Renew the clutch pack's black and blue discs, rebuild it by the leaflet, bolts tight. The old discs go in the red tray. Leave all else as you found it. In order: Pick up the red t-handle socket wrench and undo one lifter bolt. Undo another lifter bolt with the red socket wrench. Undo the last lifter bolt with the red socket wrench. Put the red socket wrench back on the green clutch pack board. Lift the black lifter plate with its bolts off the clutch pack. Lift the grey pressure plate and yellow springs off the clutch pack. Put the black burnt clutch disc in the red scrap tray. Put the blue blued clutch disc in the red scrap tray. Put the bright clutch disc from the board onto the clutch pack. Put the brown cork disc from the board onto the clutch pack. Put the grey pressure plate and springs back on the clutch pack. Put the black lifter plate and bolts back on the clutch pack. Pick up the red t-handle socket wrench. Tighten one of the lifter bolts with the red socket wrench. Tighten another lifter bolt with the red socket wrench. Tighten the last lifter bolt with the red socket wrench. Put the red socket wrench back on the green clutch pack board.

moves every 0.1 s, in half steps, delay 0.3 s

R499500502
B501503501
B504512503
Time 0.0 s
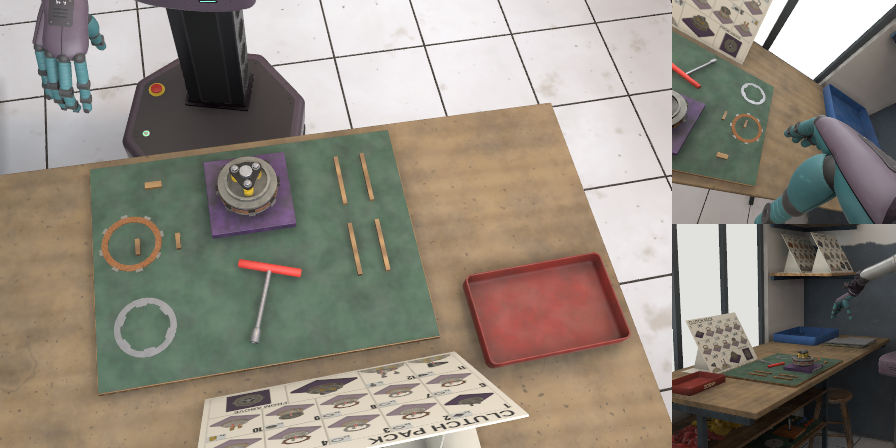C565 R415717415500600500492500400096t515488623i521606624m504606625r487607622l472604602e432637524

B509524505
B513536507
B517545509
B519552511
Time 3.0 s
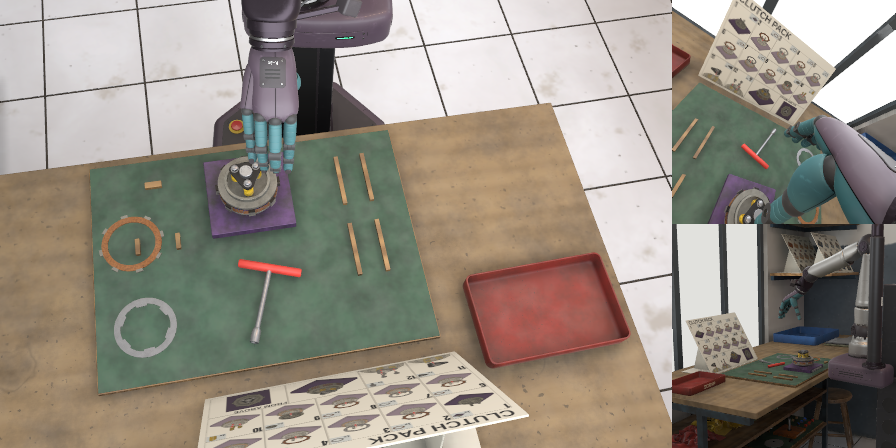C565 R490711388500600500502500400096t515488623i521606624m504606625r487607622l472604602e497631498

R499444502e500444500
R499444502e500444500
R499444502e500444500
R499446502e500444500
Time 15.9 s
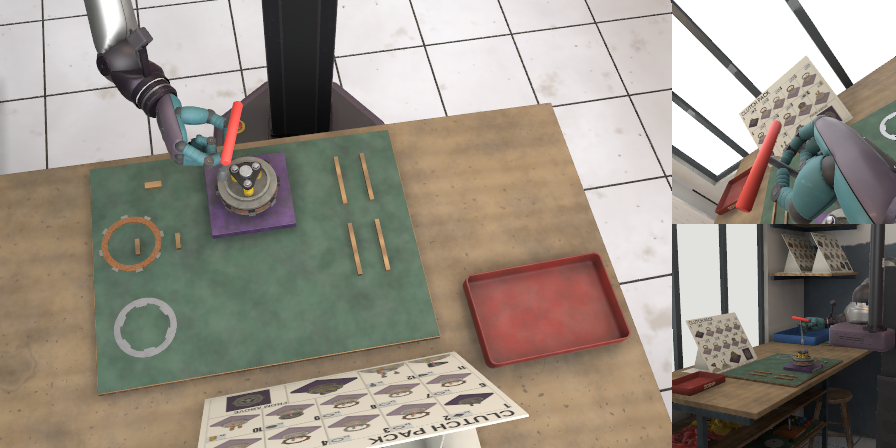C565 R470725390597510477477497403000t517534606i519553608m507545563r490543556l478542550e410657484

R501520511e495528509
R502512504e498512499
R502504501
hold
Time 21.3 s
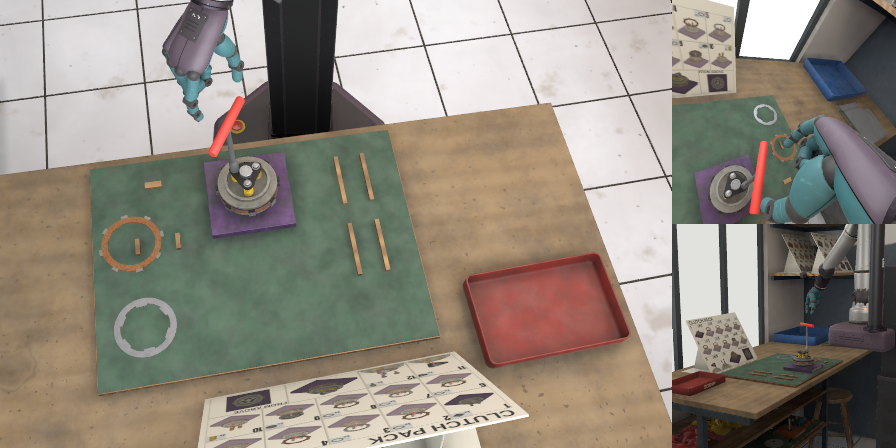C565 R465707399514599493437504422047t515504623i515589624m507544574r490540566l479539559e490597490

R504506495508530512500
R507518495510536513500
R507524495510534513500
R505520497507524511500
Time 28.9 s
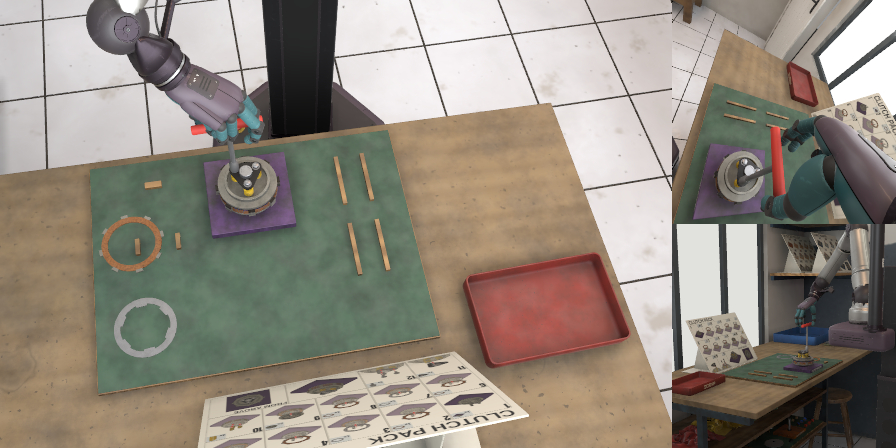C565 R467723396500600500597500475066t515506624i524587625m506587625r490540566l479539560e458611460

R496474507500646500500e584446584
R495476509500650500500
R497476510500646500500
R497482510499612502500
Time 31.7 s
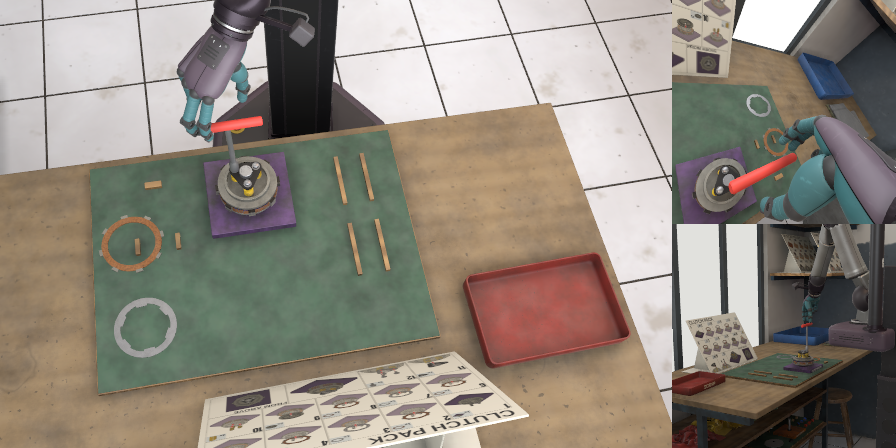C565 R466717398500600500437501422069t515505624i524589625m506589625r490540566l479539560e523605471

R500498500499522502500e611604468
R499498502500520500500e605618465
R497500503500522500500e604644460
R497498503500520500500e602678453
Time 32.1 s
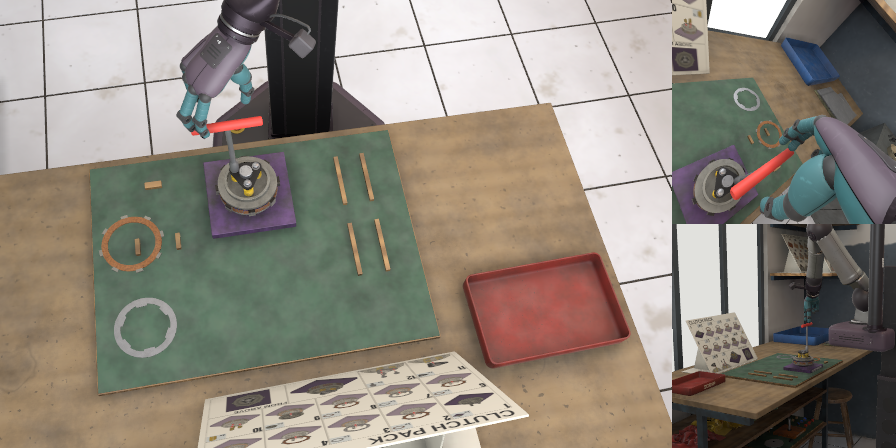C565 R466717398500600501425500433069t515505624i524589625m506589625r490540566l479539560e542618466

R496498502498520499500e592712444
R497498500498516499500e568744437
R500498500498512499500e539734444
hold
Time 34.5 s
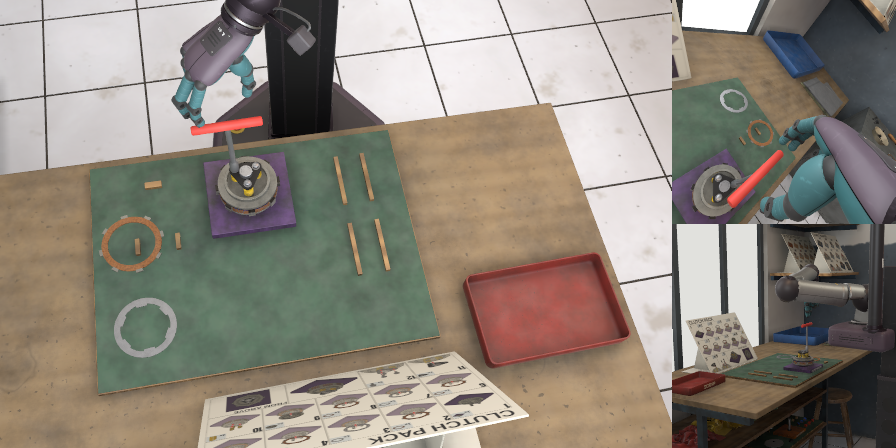C565 R467708398500600500419500441069t515505624i524589625m506589625r490540566l479539560e567673449

R495398503500464500500
R495434503500476500500
hold
R499488502
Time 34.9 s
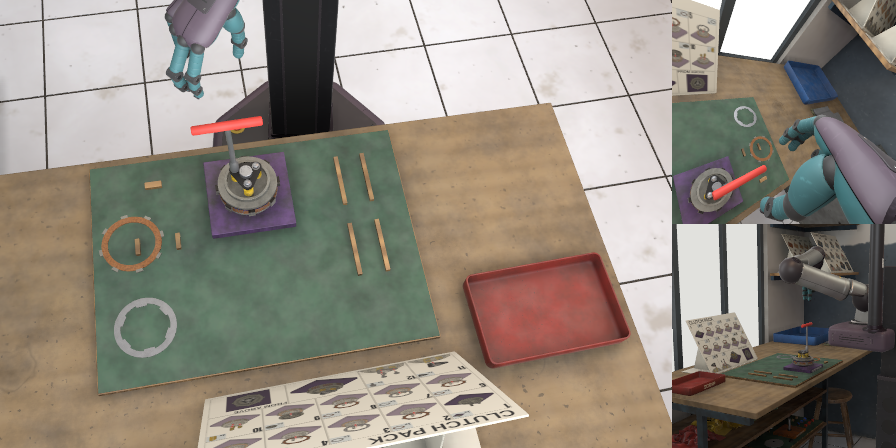C565 R467688398500600500437500423069t515505624i524589625m506589625r490540566l479539560e563655450

hold
R497498503
hold
B497503500
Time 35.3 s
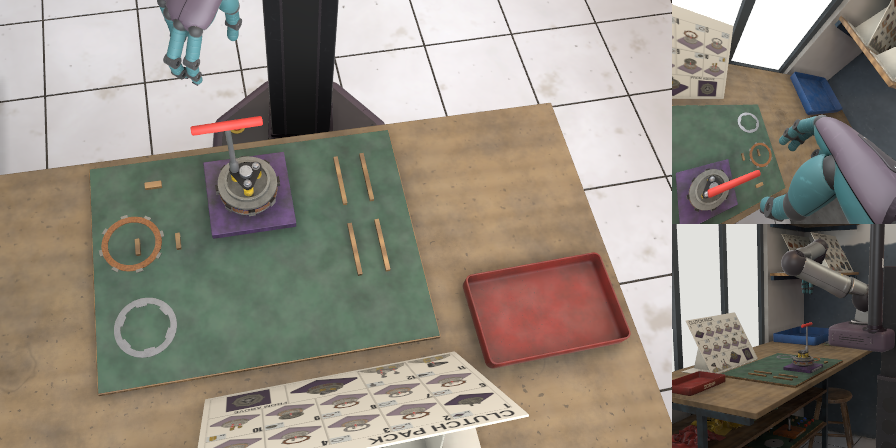C565 R467682398500600500443500418069t515505624i524589625m506589625r490540566l479539560e560648451

B490511498
B482520497
B480522497
B486515498
hold
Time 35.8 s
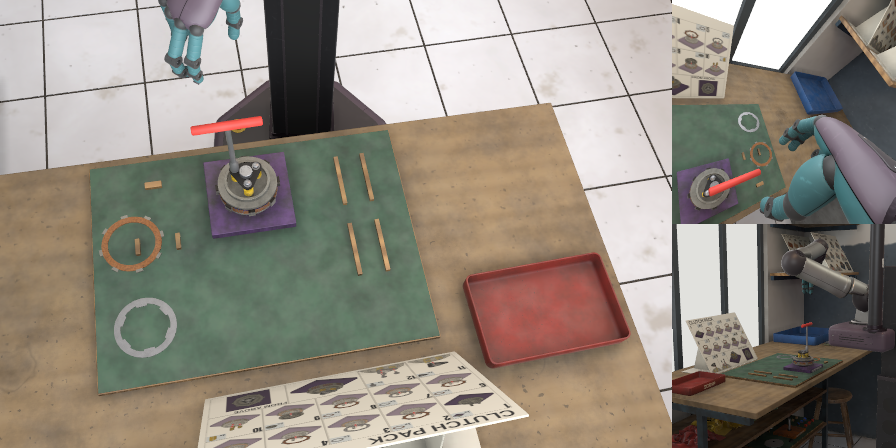C565 R467682399500600500443500418069t515505624i524589625m506589625r490540566l479539560e562648453

hold
hold
hold
hold
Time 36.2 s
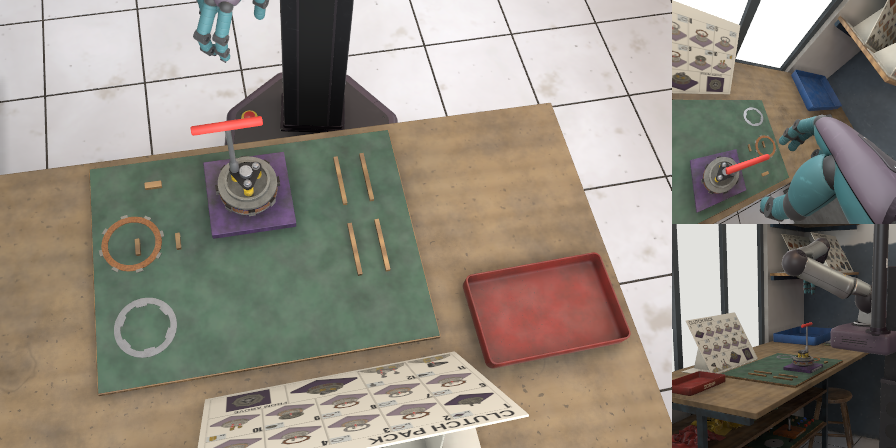C565 R475681407500600500442500418069t515505624i524589625m506589625r490540566l479539560e568648458

hold
hold
hold
hold
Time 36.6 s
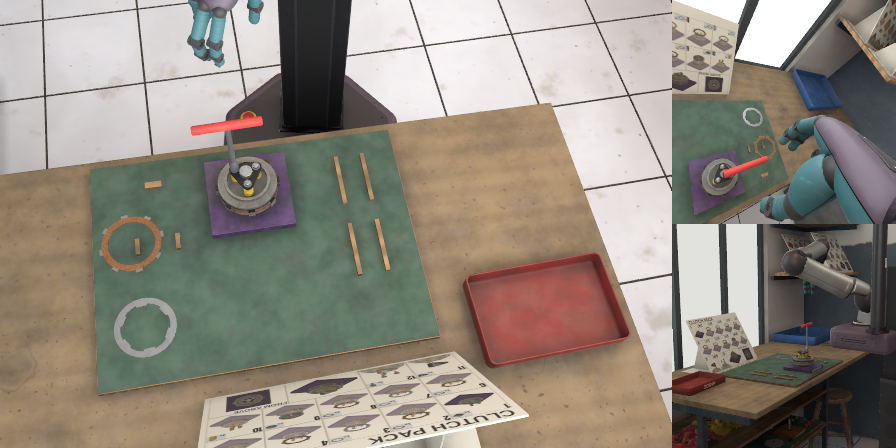C565 R473681406500600500442500418069t515505624i524589625m506589625r490540566l479539560e568648458

R493498499497500500500
R485498496493500499500
R476498491490500499500e485480496
R465498486486502498500e478470495
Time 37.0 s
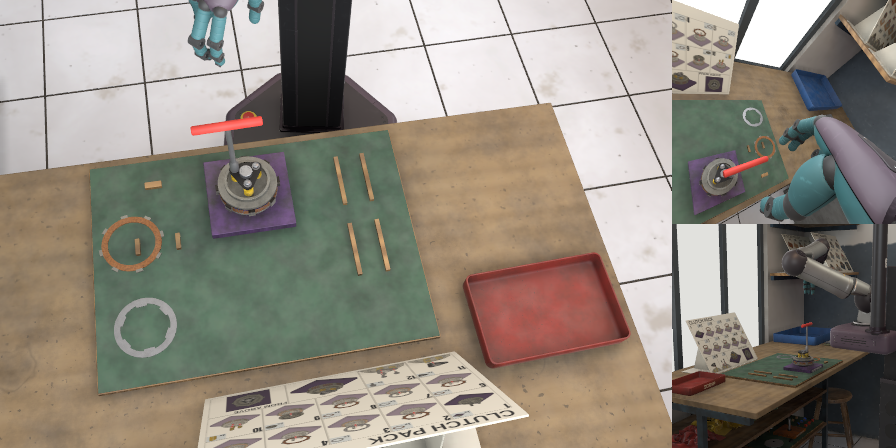C565 R473682406500600500442500418069t515505624i524589625m506589625r490540566l479539560e567648458

R452498483480504499500e471460494
R440496481476506498500e464454490
R429494479470510498500e455446491
R419494482467512499500e447438495
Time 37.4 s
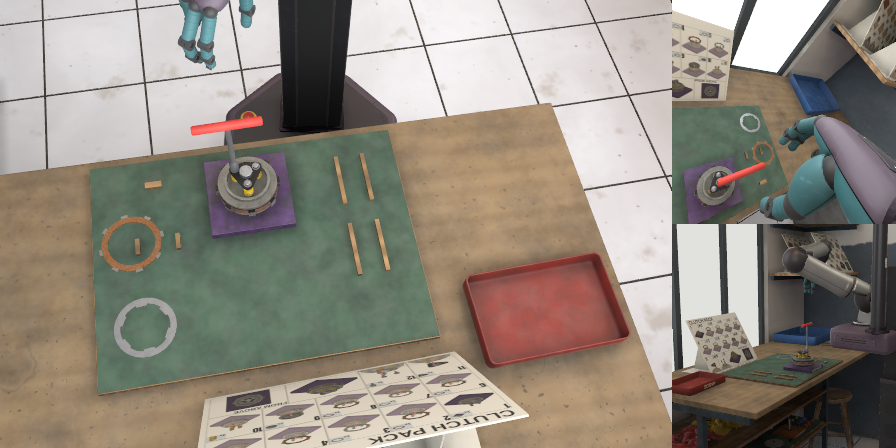C565 R469681403500600493442494419069t515505624i524589625m506589625r490540566l479539560e564644457

R408494485463518500500e439432498
R396492494460524501500e431428502
R387494504460532501500e424424507
R379500516463538500500e416420513
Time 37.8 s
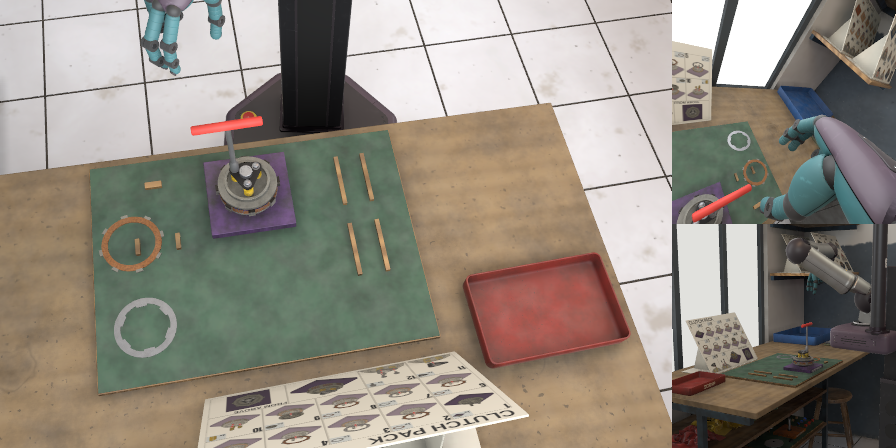C565 R456680398500597476437481425069t515505624i524589625m506589625r490540566l479539560e556634456

R376510529467544501500e407418521
R377522541476548501500e400420529
R386536545486548501500e394422539
R407550542502542501500e393430546
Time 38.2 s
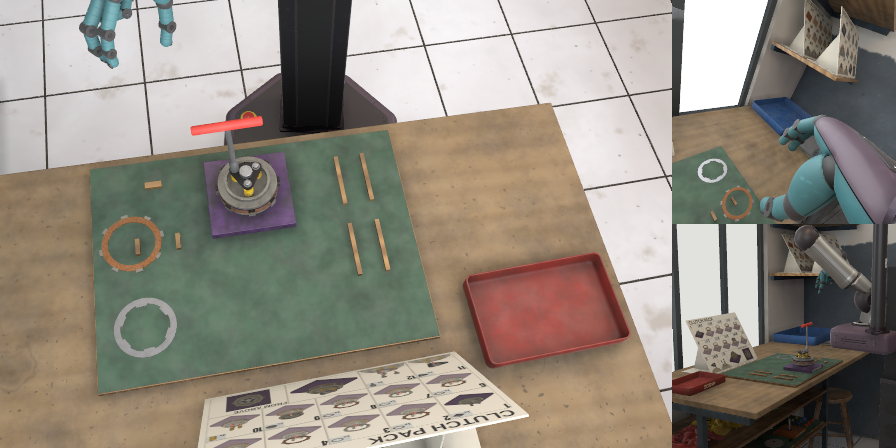C565 R440680398495591458426469440069t515505624i524589625m506589625r490540566l479539560e546624456

R439556530516530503500e399438551
R470554511529516503500e411448553
R498546496537504505500e421456554
R518534484540494505500e430464556
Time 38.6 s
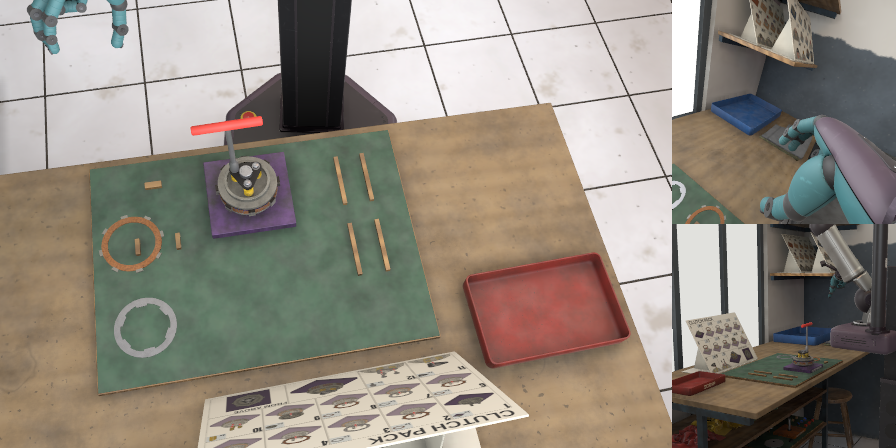C565 R422686404484588455414465463069t515505624i524589625m506589625r490540566l479539560e529611462

R535522480541486503500e434468560
R548508480541482501500e440472562
R559496482538482498500e446476564
R569490483534482494500e454482561
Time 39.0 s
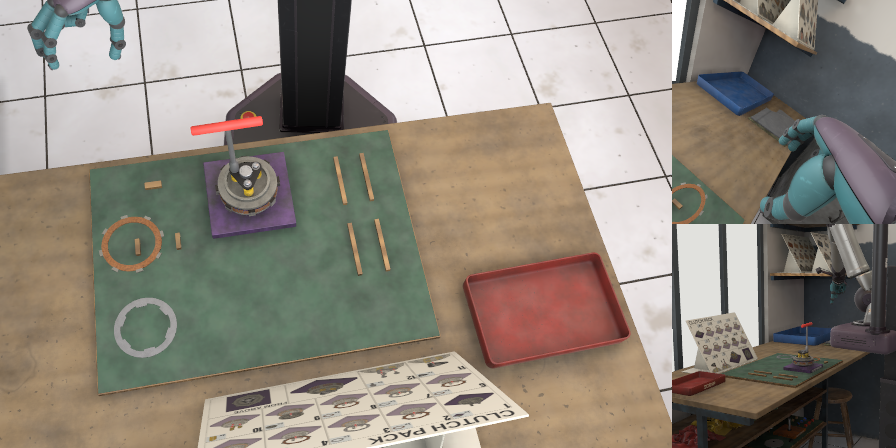C565 R421694404480594473414470459069t515505624i524589625m506589625r490540566l479539560e515604470

R577484483528486492500e462486554
R578480485520492488500e469490547
R578480485514500486500e475492536
R577482486510506485500e480496527
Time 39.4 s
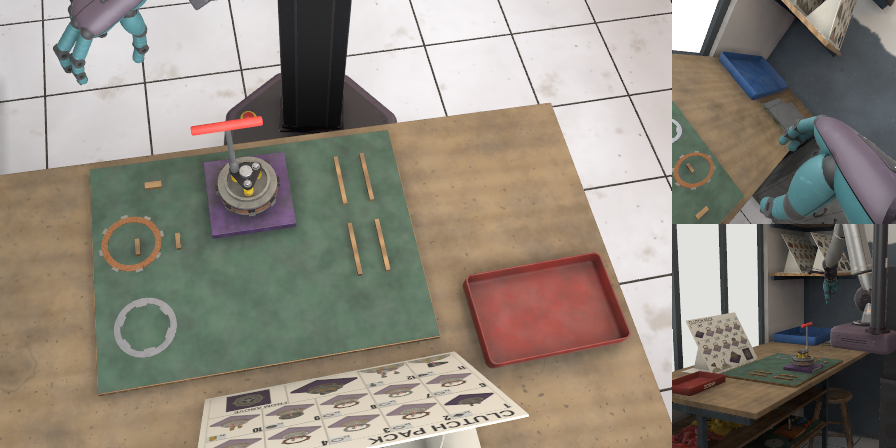C565 R431694402483598492418482445069t515505624i524589625m506589625r490540566l479539560e506599480

R574484486506510487500e483498520
R570482488503514487500e487498515
R565482492501516490500e488498514
R560480493499516492500e491498511
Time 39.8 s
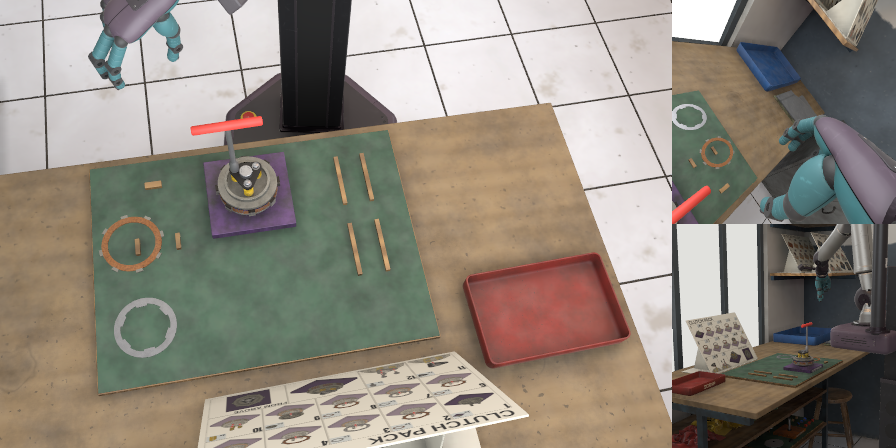C565 R444691399490600500418492444069t515505624i524589625m506589625r490540566l479539560e502598487

R555480497498516493500e491498511
R551480498498514493500e492498509
R545480499500514494500e494500508
R541482501500512494500e495500506
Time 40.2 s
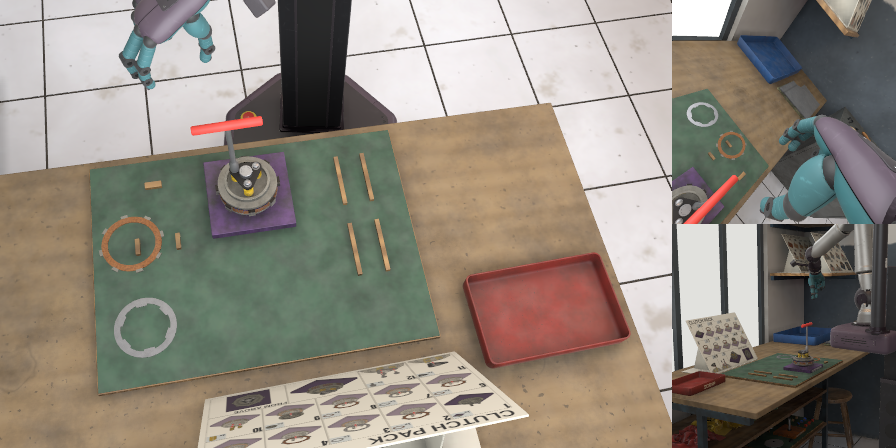C565 R455688397496600501413497451069t515505624i524589625m506589625r490540566l479539560e500598489

R536482501498510496500e498500506
R529486503500508497500e498500506
R523488504498508499500e499500504
R519490503e497500503
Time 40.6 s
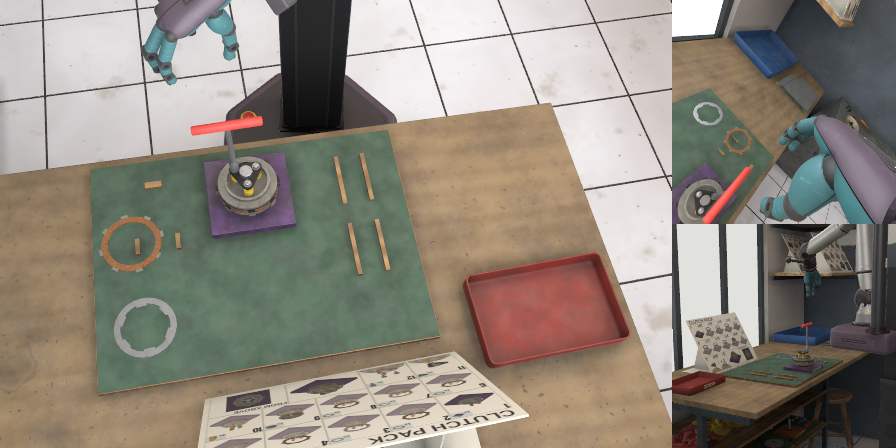C565 R462685397499600501409499458069t515505624i524589625m506589625r490540566l479539560e499598491

R512492502
R506494502
hold
hold
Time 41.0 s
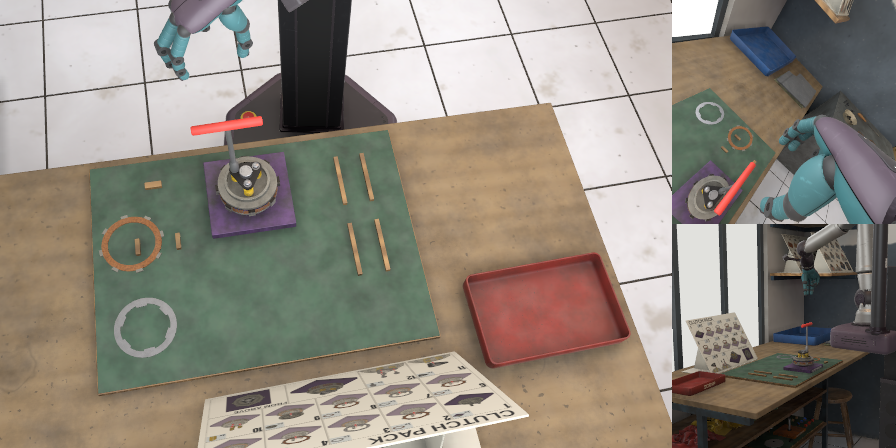C565 R467683397500600500408500462069t515505624i524589625m506589625r490540566l479539560e498597492

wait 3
R499504502
R499514502e498516499
R499532502e500534500
R497550503e500550497
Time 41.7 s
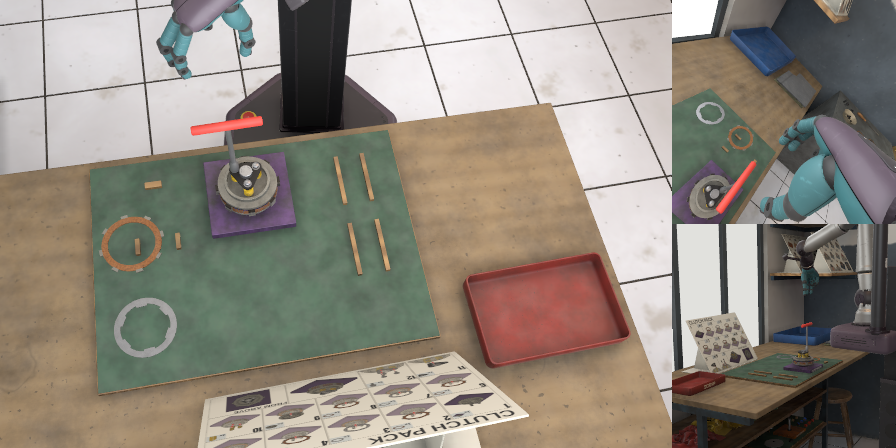C565 R467683397500600500408500462069t515505624i524589625m506589625r490540566l479539560e498597492

R500564503e500556494
R500566503e500556494
R500560503e500556497
R497556503e500556500
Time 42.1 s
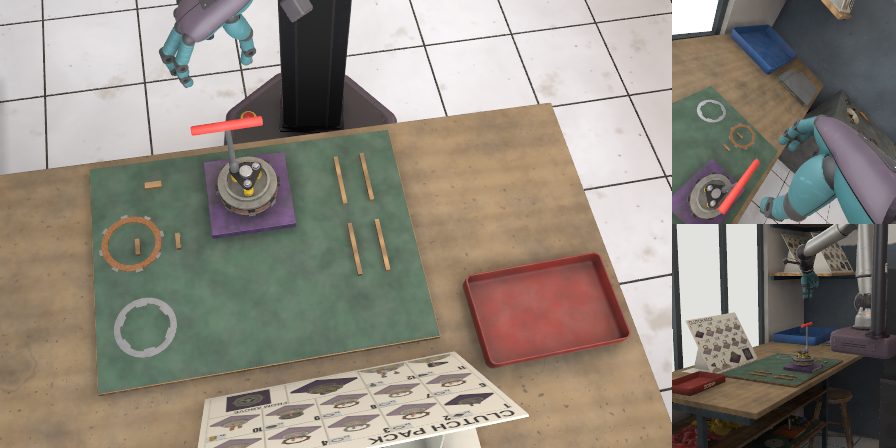C565 R467689397500600500408500462069t515505624i524589625m506589625r490540566l479539560e498601492

R497554503e500556500
R499552502e500556500
R499540502e502554504
R499524502e502538504
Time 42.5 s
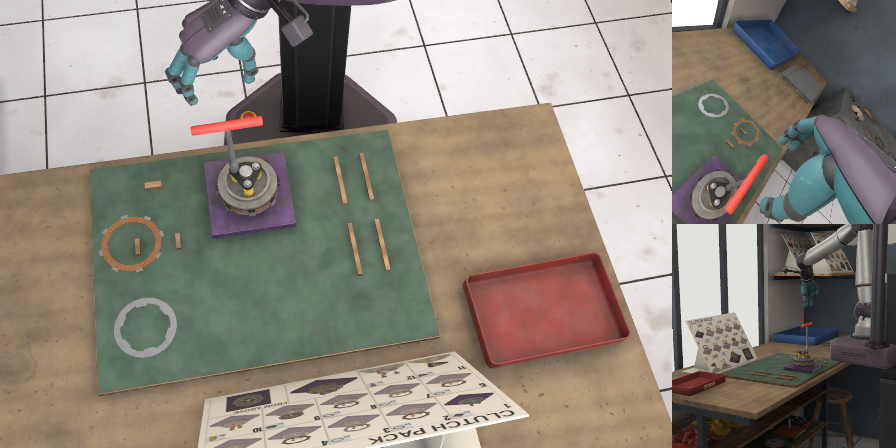C565 R467699397500600500408500462069t515505624i524589625m506589625r490540566l479539560e498611492

hold
hold
hold
hold
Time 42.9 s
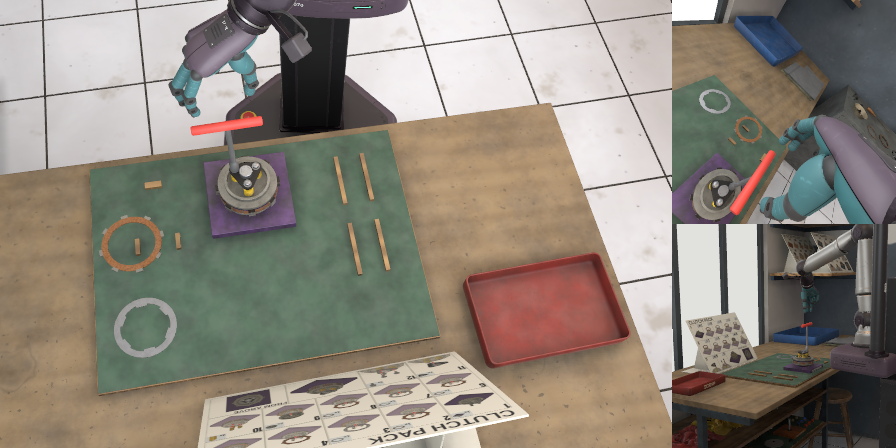C565 R467705397500600500408500462069t515505624i524589625m506589625r490540566l479539560e498620492

R500514503500526500500
R502526504500550500500
R502538504500572500500
R502544504500580500500
R500544506500582500500
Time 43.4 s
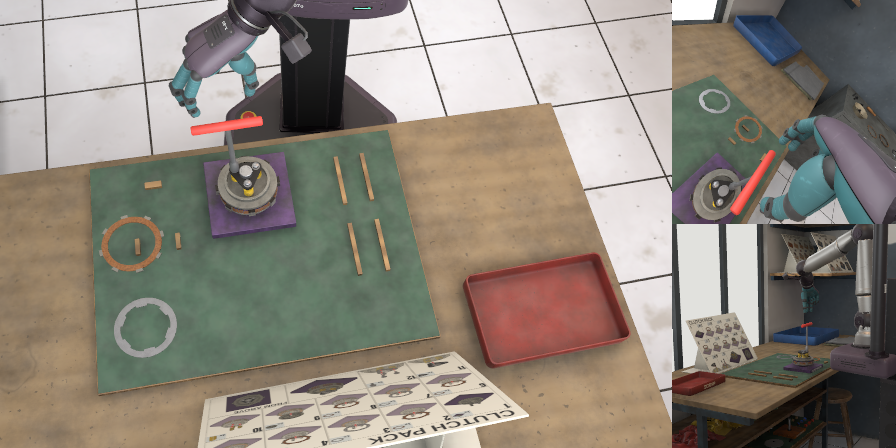C565 R467706397500600500407500464069t515505624i524589625m506589625r490540566l479539560e498620491

R502540507500576500500
R500528506500554500500
hold
hold
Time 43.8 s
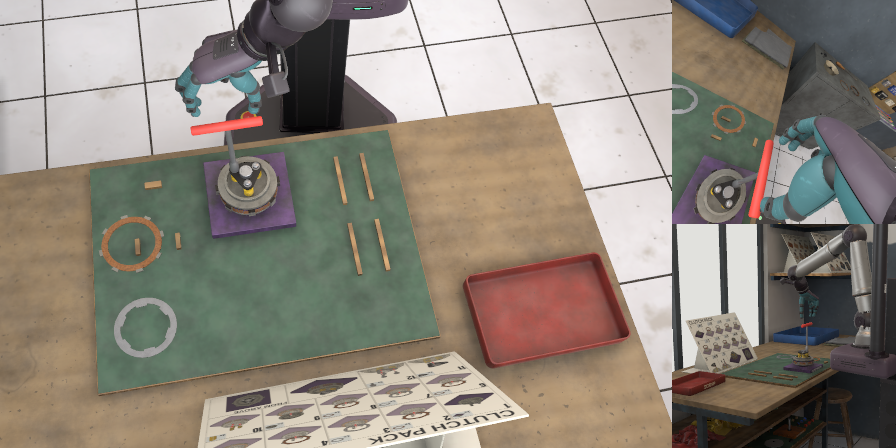C565 R468712398500600500400500506069t515505624i524589625m506589625r490540566l479539560e497622479

hold
hold
hold
hold
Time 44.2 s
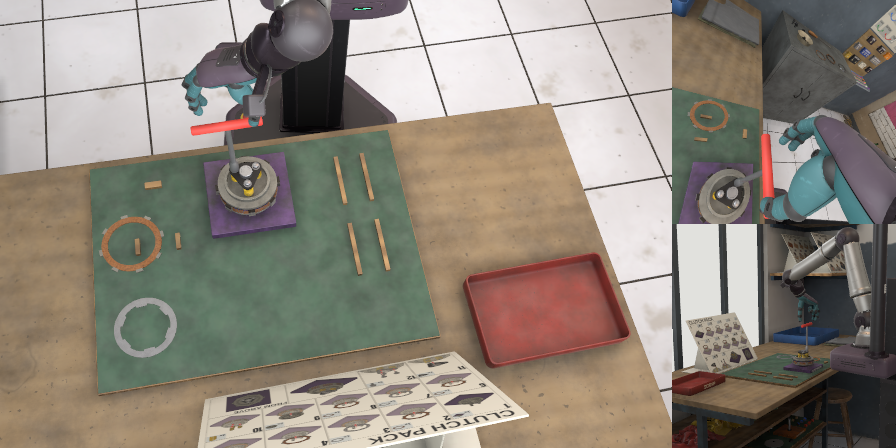C565 R468716398500600500404500529069t515505624i524589625m506589625r490540566l479539560e497624472

hold
R502500501
hold
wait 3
R497512503500528500500
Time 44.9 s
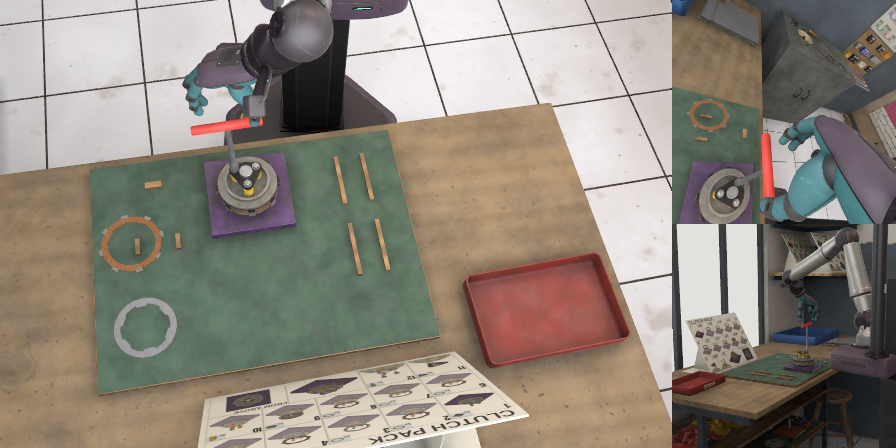C565 R468716398500600500404500529069t515505624i524589625m506589625r490540566l479539560e497624472

R497526503500542500500
R496538502500502500500
R493538502500436500500
R493526505500384500500
R495512506500360500500
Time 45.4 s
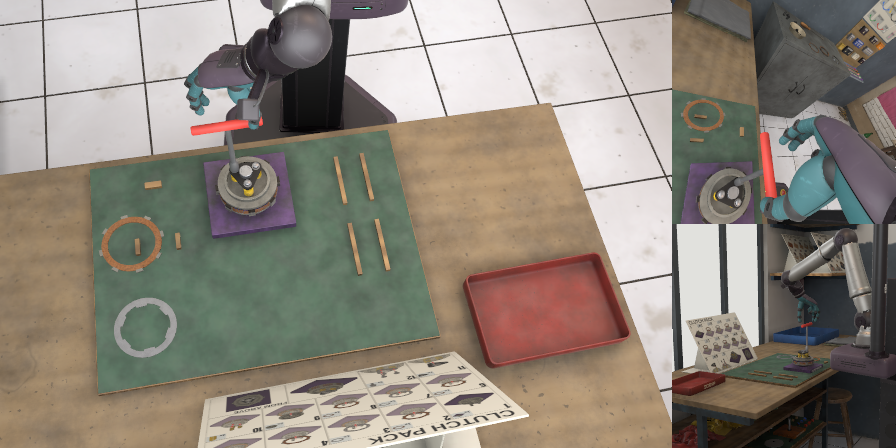C565 R468717398500600500408500539069t515505624i524589625m506589625r490540566l479539560e497625469

R496504502500356500500
R496500502500360500500
R497498500499378502500
R499496502497402500500
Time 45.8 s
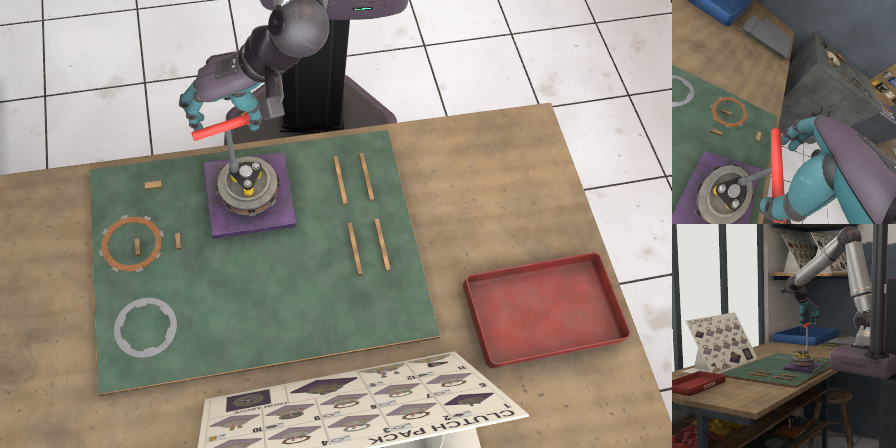C565 R467723398501600500400501494069t516505624i524589625m506589625r490540566l479539560e497623477

R497496500497420500500e489496538
R497496500497432500500
R494498500497436500500e475500521
R496498499497438500500
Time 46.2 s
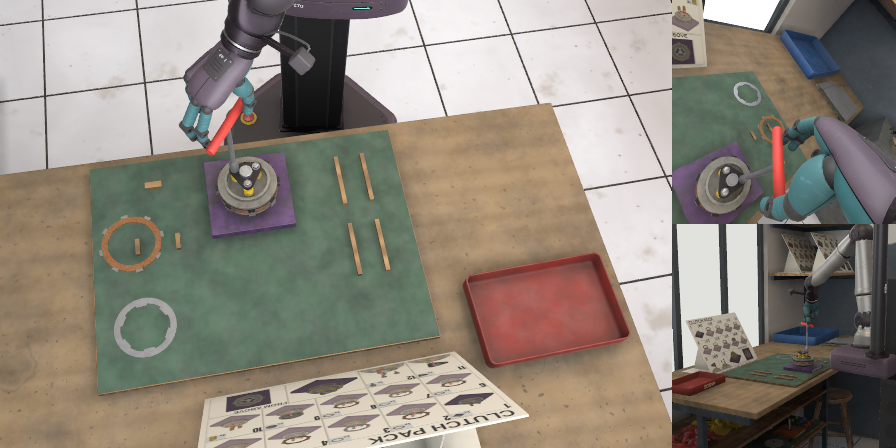C565 R467723398501600502428502431069t516505624i524589625m506589625r490540566l479539560e497620490

R496498499497440500500e457502511
R497498497497440500500
R497498497497442500500
R497498497497442500500
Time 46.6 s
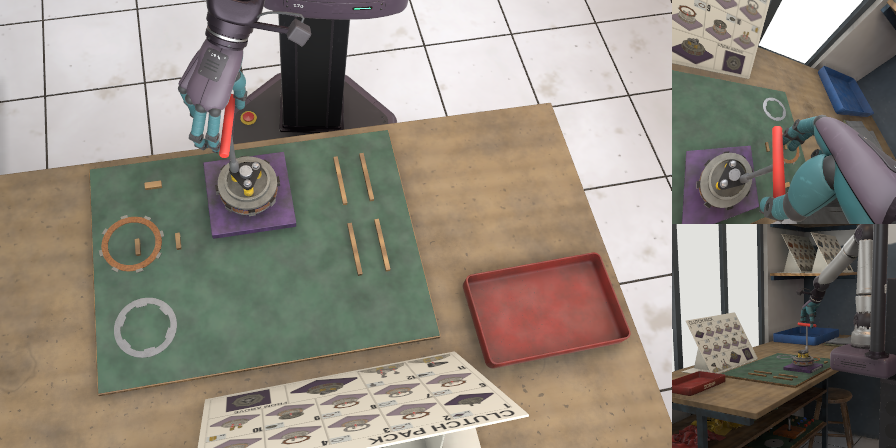C565 R466723398501600501462501407069t516505624i524589625m506589625r490540566l479539560e492620494

R498498499500424500500
R500498497500396500500
R501496496498370499500
R500496494497354497500
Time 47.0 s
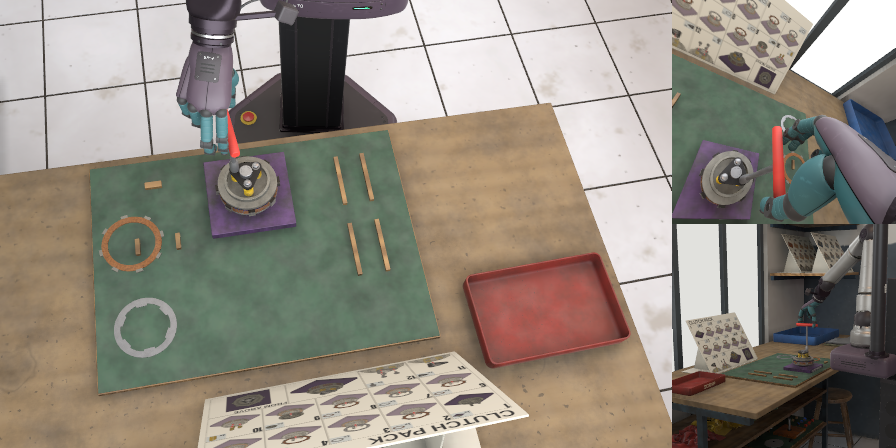C565 R466723397500600501494501400069t516505624i524589625m506589625r490540566l479539560e481622495

R500496497497348497500
R501500498498348499500
R500502500500378500500
R500504500500424500500
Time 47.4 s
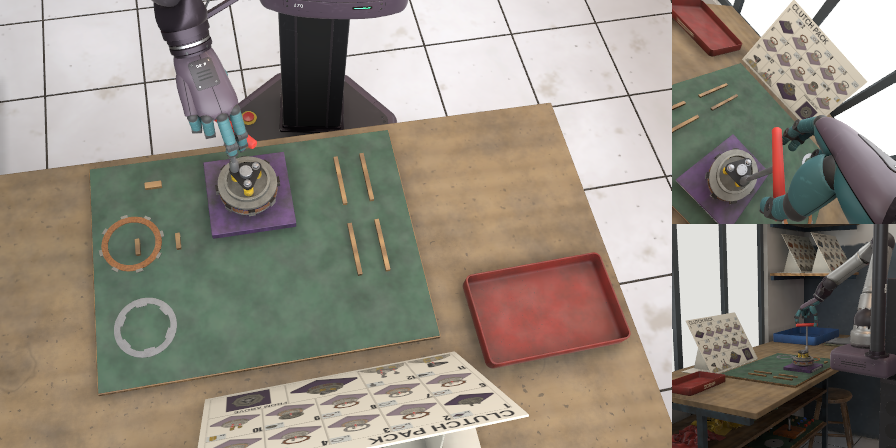C565 R467723396500600501552501415069t516504624i524589625m506589625r490540566l479539560e459630495

R500504503
hold
hold
hold
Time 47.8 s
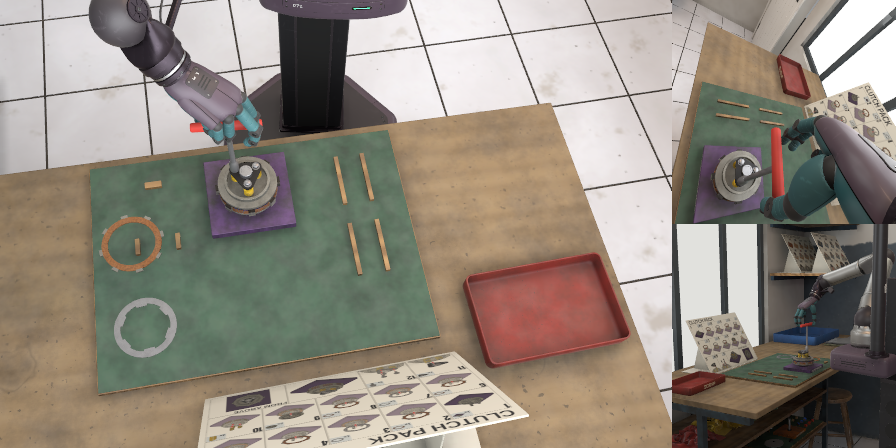C565 R467722396500600499595499469069t516504624i524589625m506589625r490540566l479539560e441644485

hold
hold
hold
R503498503
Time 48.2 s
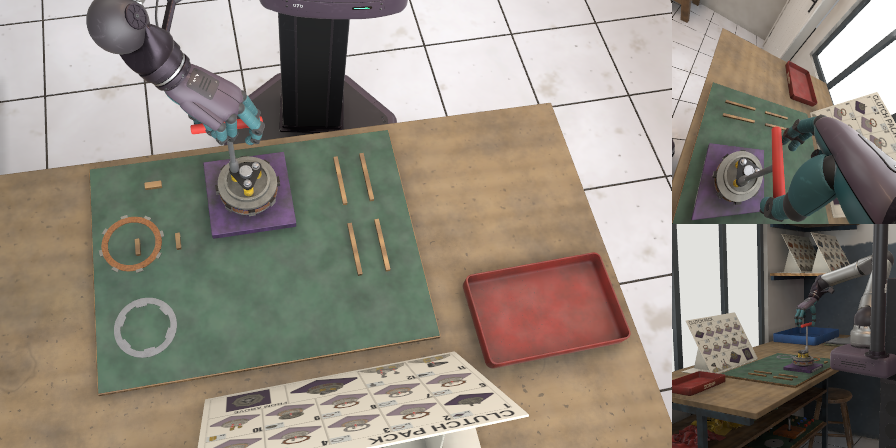C565 R467723396500600500597500474069t516504624i524589625m506589625r490540566l479539560e440645484

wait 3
R500498503500506500500
R499490504500546500500
R499482504500592500500
R499476507500628500500
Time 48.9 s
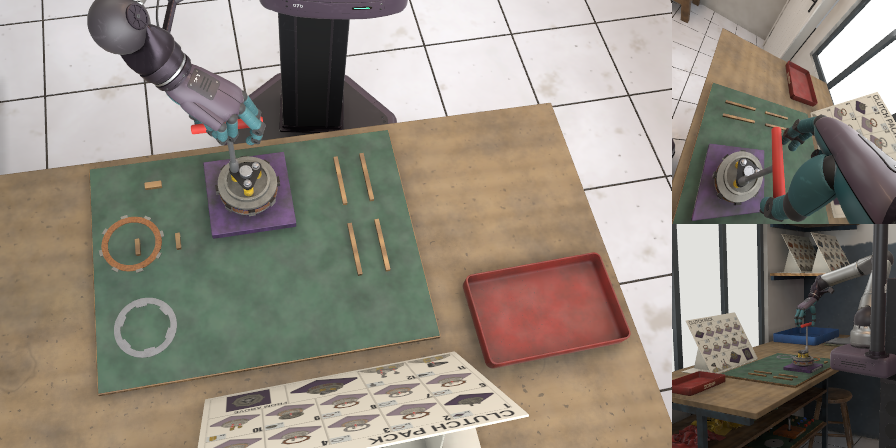C565 R467723396500600500597500474069t516504624i524589625m506589625r490540566l479539560e440645484

R498476509500646500500
R496478507500652500500
R496480507500648500500
R498484506499626502500
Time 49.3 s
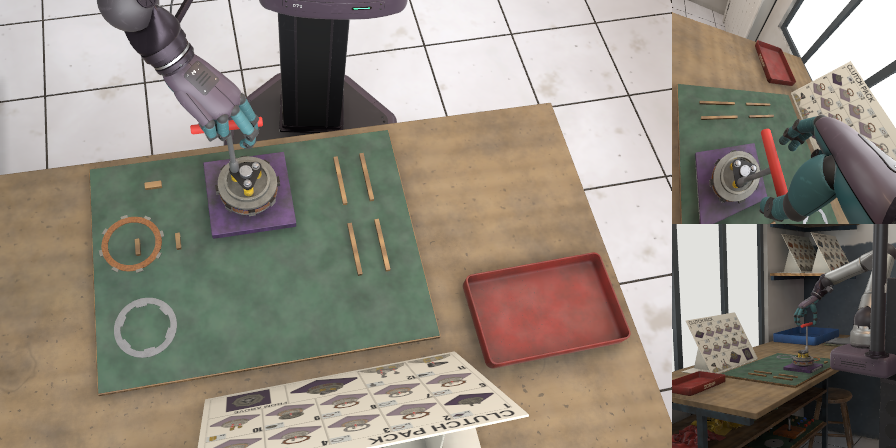C565 R467721396500600500579500439069t516504624i524589625m506589625r490540566l479539560e448637492

R499488504499600502500
R499492504499578502500
R499494504499568502500
R500496503497566500500
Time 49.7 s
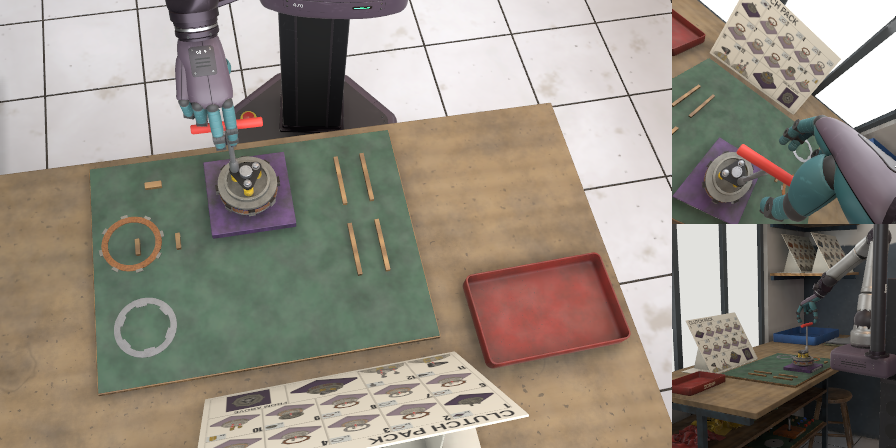C565 R466718397501600502510501401069t516504624i524589625m506589625r490540566l479539560e480622497

R502496504497566500500
R502496504499566502500
R500496503499566502500e512502489
R499496502499568502500
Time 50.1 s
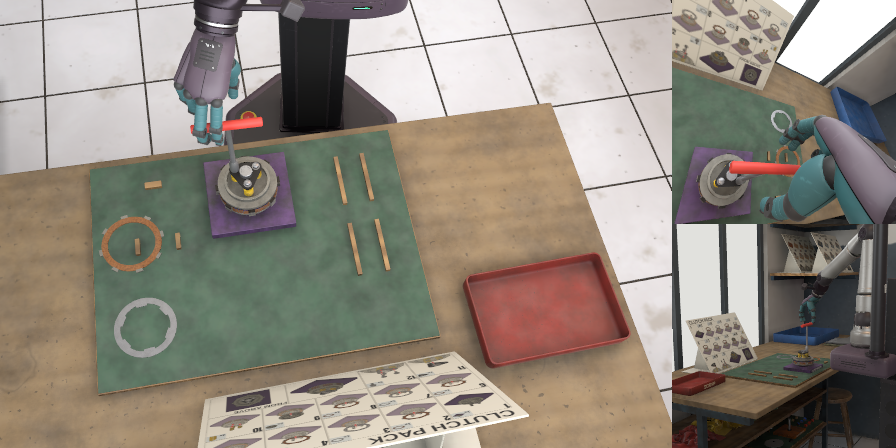C565 R466717398501600501468501405069t516504624i524589625m506589625r490540566l479539560e493620497

R500498500499580502500
R500498503499596502500
R502498501499612502500
R502498501499628502500
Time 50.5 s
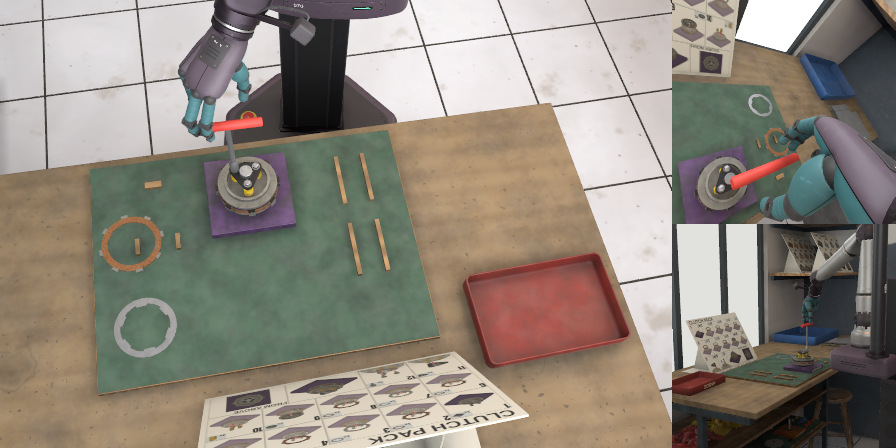C565 R467717398501600501436501423069t516504624i524589625m506589625r490540566l479539560e496620496

R503502500502640501500
R504512501502648501500e458542366
R506522502503622500500
R503534503503538500500
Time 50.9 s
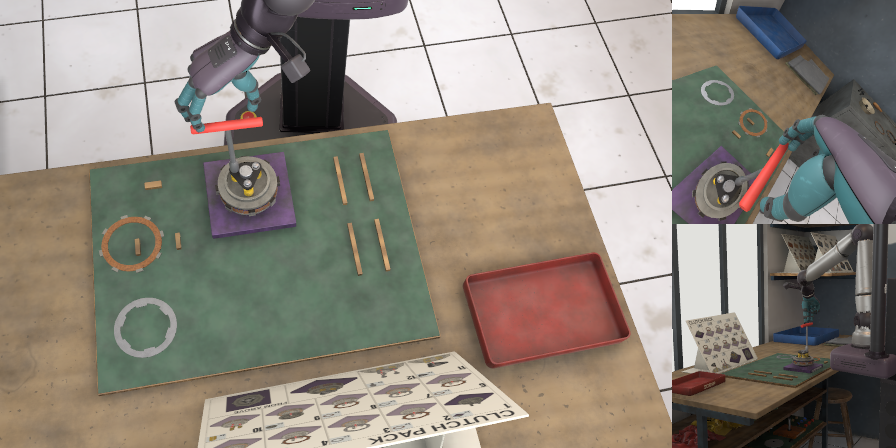C565 R467717398501600499404501471069t516504624i524589625m506589625r490540566l479539560e492621486

R499534504503450500500
R496524507500386500500
R496512507500360500500
R496504505500356500500t499500500
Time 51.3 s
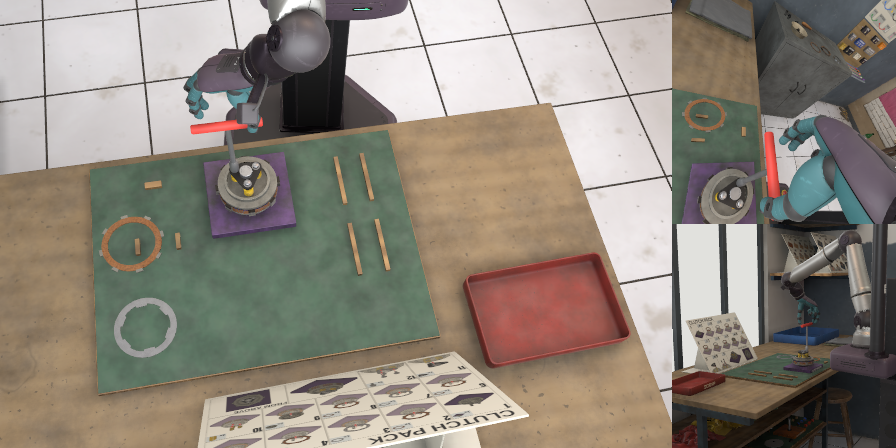C565 R468719397500600499407500536069t516504624i524589625m506589625r490540566l479539560e487627469

R499502502500360500500
R497498500500382500500
R497498500497406500500
R497496500497424500500
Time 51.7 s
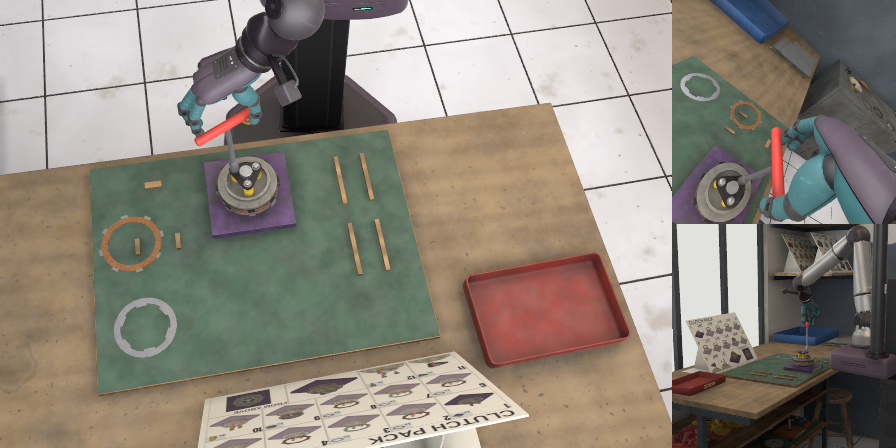C565 R467723398501600500405501469070t516504624i524589625m506589625r490540566l479539560e490622483

R498498499497434500500
R496496499497436500500
R497498497497438500500e468502513
R494498498497438500500
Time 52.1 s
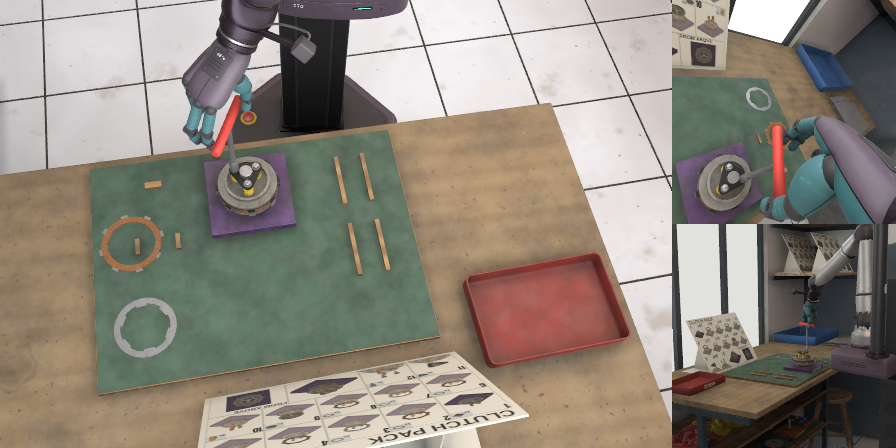C565 R467723398501600501442502418070t515504624i524589625m506589625r490540566l479539560e493620493

R494498498497438500500
R497496497497438500500
R500498497498426499500
R500498497498400499500
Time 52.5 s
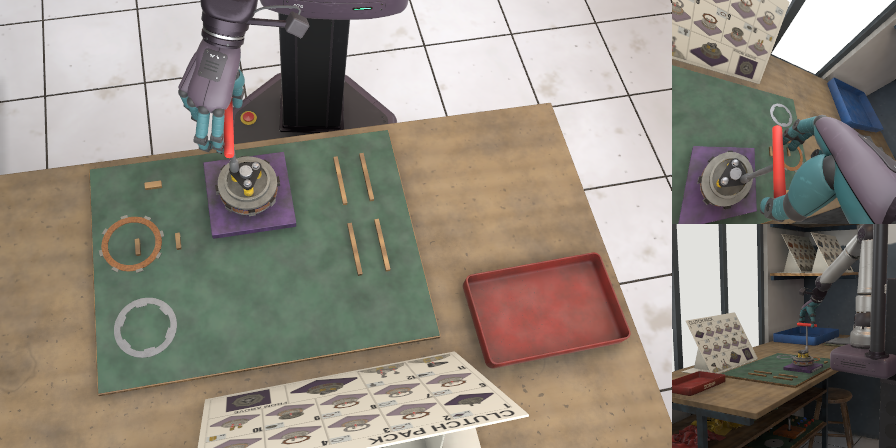C565 R467723398500600501469501405070t515504624i524589625m506589625r490540566l479539560e490620495

R501496496498374499500
R498494496497358497500
R500496497498352499500
R500500497498350499500
